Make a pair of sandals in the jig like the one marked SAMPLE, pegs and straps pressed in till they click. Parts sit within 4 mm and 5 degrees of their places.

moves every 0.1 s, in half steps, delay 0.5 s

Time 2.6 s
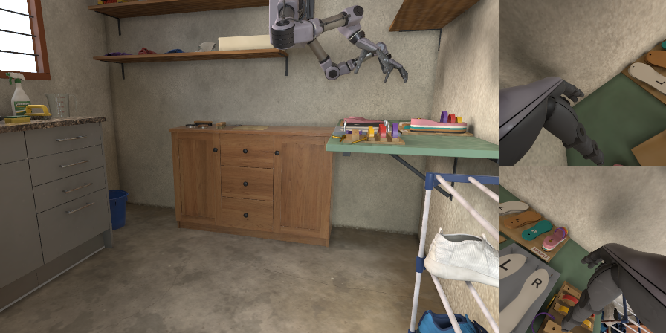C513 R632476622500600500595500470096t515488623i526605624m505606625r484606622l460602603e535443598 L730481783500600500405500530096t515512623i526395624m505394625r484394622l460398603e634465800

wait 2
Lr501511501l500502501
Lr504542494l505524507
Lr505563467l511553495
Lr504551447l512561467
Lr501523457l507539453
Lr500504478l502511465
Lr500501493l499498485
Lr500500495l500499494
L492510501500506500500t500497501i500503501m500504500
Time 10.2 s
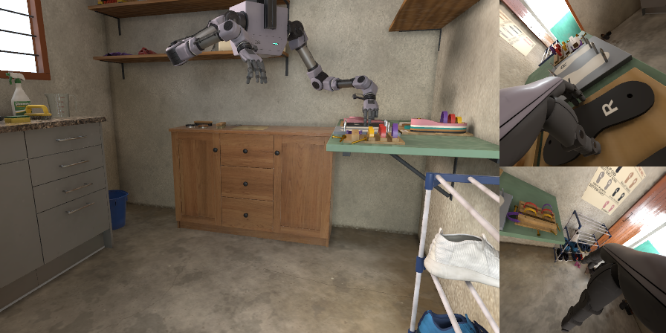C513 R507486619500600500555500417096t515488623i526605624m505606625r484606622l460602603e417454661 L662541707500600499524501597079t516501625i525407625m505406625r489460566l473462559e613481785

Lt500488500i499510500m500512500
Lt500488500i499510500m500512500
L498504501t500488500i499511500m500499500
Lt500498500i500501500m500501500
Lt500492501i500501500m500503500r500500499l500500499
Lt501486500i500505499m500507499r500500497l500500497
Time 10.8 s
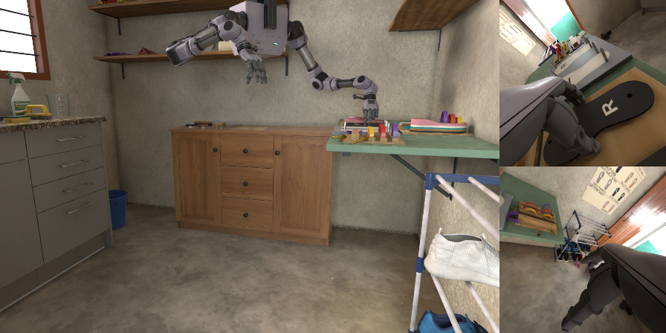C513 R507486619500600500555500417096t515488623i526605624m505606625r484606622l460602603e417454661 L662541707500600499524501597073t515499624i524412625m505410625r489460566l473462559e613481785

Lt501482499i499507499m500509498
L498498501m500508499r500500497
L498474501t501482499i499508500m500508499r500500497l500500498
L498442494m500509499l500500498
L494424477r500500497l500500498
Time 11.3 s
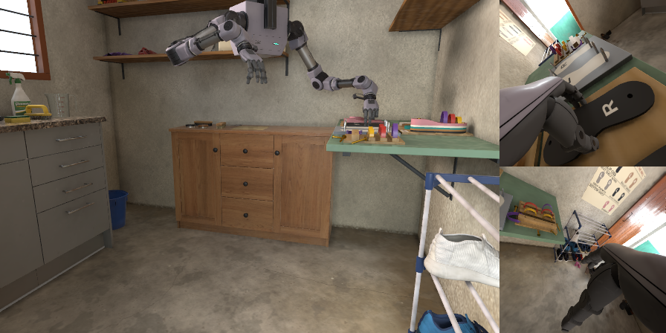C513 R507486619500600500555500417096t515488623i526605624m505606625r484606622l460602603e416454661 L662541707500600499524501597064t515495624i524418626m505414625r489460566l473462559e613481785

L484424451r500499497l500500498
L474452422
L468480403r500499497l500499498
L463494394
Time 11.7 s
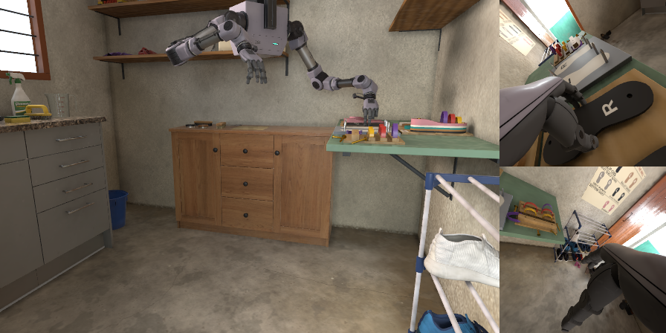C513 R507486619500600500555500417096t515488623i526605624m505606625r484606622l460602603e417454661 L662539707500600499524501597061t515493624i524419625m505415625r489460562l473462556e614480786

L463498396
L466500398r500499499l500499499
L466500398499502498500
L465498394
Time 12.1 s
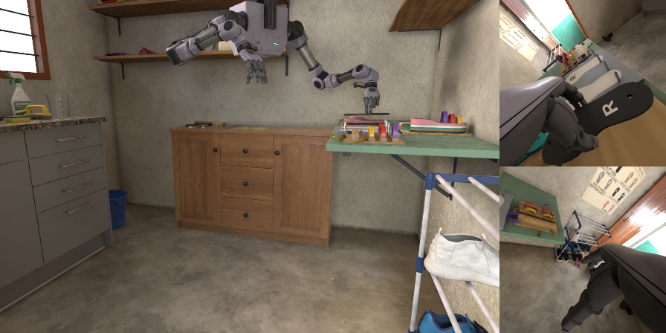C513 R507487619500600500555500417096t515488623i526605624m505606625r484606622l460602603e417454661 L658524694500600499524501597060t515493624i523420626m505416625r488459558l473462554e612483774

L463498396t500483499r500499500l500499499
L466498398
L467500401500500500500
L473506420
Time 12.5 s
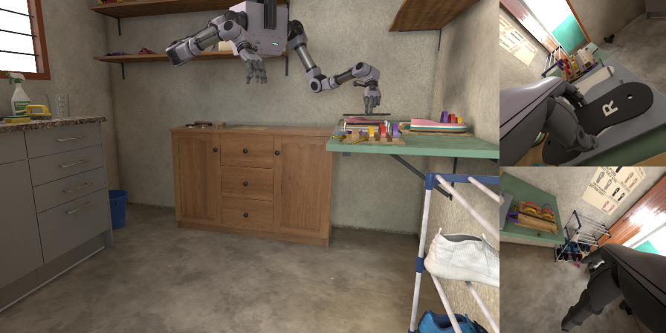C513 R507486619500600500555500417096t515488623i526605624m505606625r484606622l460602603e417454661 L650524671499600499524501597060t515493624i523420626m505416625r488458556l473461552e603485749

L479512444
L489510472
L497504491
hold
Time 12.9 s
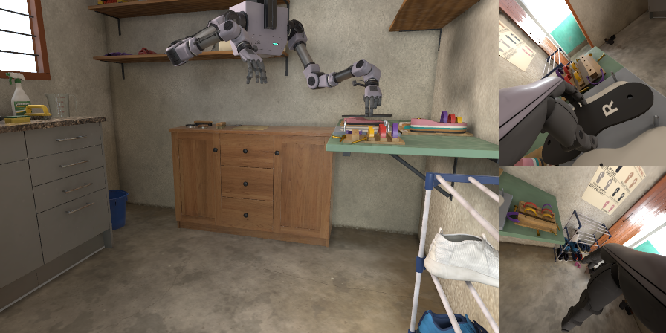C513 R507486619500600500555500417096t515488623i526605624m505606625r484606622l460602603e417454661 L642524648500600499524501597060t514493624i523420626m505416625r488457556l472460551e596479728

hold
Lt502483499
hold
L501502502
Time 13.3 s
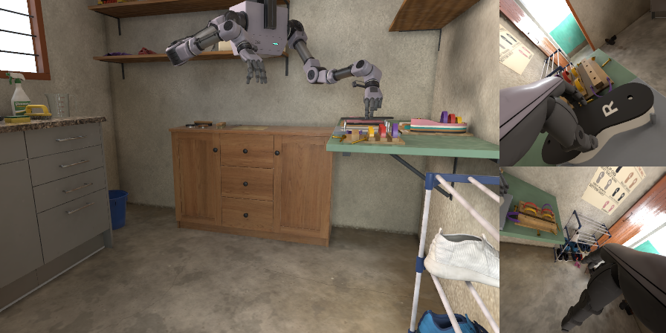C513 R507486619500600500555500417096t515488623i526605624m505606625r484606622l460602603e417454661 L638526638500600499525501597060t514493624i523420626m505416625r488457556l472460551e595475721

L499506503
L498516501
L498530501
L500538500
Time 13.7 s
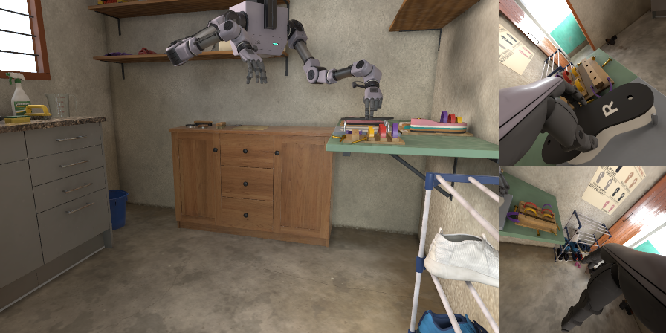C513 R507486619500600500555500417096t515488623i526605624m505606625r484606622l460602603e416454661 L639526638500600499524501597060t514493624i523420626m505416625r488457556l472460551e595475722

L500540500
L500536500
L500530500
L502520499
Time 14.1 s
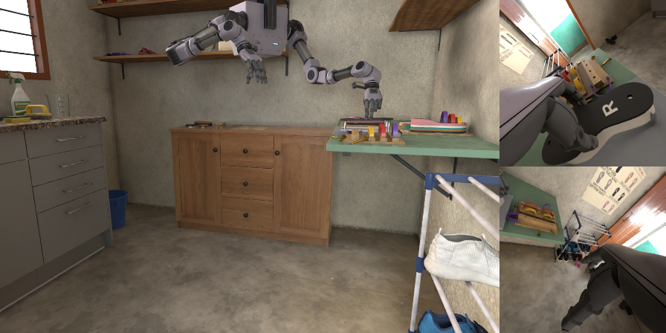C513 R507486619500600500555500417096t515488623i526605624m505606625r484606622l460602603e417454661 L639528638500600499524501597060t515493624i523420626m505416625r488457556l472460551e595476722

L500508500
hold
L500500500
hold
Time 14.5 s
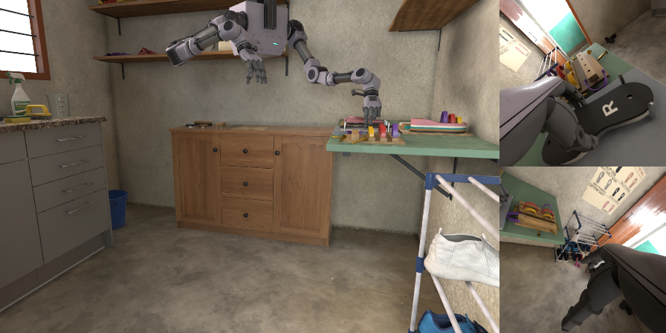C513 R507486619500600500555500417096t515488623i526605624m505606625r484606622l460602603e417454661 L638537638500600499524501597060t515493624i523420626m505416625r488457556l472460551e596475721

hold
hold
Lt501487499i500506499m500506499
L500500500t500496500i500502500m500502500
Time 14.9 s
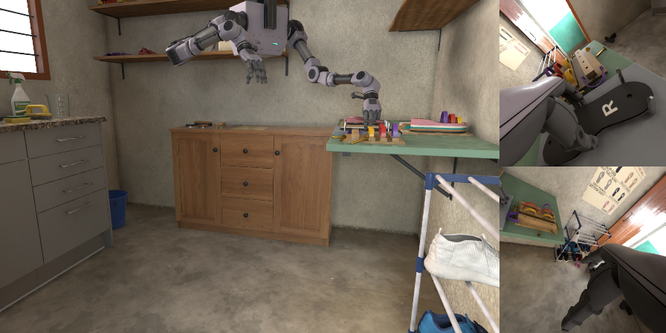C513 R507486619500600500555500417096t515488623i526605624m505606625r484606622l460602603e417454661 L638539638500600499524501597060t515493624i523420626m505416625r488457556l472460551e596474721

Lt500501500i500499500m500499500
hold
Li500499500m500499500
Lt500501500i500499500m500499500
Lt500502500i500497500m500497500
Lt500506500i501491500m500493500r500501503l500501502
Lt500507500i501489500m500493500r500501505l501502505
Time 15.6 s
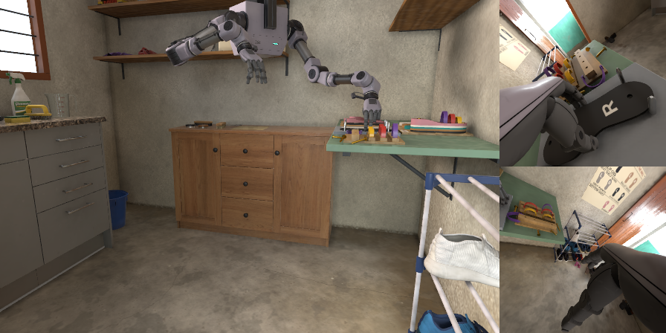C513 R507486619500600500555500417096t515488623i526605624m505606625r484606622l460602603e417454661 L639539638500600499524501597065t515495624i524418626m505414625r488457556l472460551e596474721

Lt500504500r500501505l501502506
L500496500t501500500r500501505l500501505
L501478504t500498500r500501505l500500504
L505462515r500502504
L516468547t500499500
L527484582
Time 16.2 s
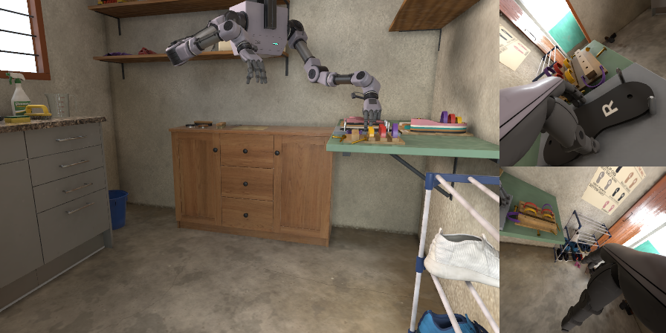C513 R507486619500600500555500417096t515488623i526605624m505606625r484606622l460602603e417454661 L639539638500600499524501597077t515501624i524410626m505408625r488458559l473461553e596474721

L533496599
L534498601500502500500
L535498598
L534496601501502502500
